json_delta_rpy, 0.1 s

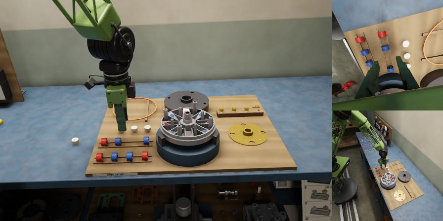R 725 49 83, 0 0 -100, 82 57 0, 43. Base. Camera 218 -441 538, 71 48 -51, 54 -84 -4

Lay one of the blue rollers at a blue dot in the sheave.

{"arm": {"position": {"x": -3.2, "y": 2.5, "z": -8.3}}}
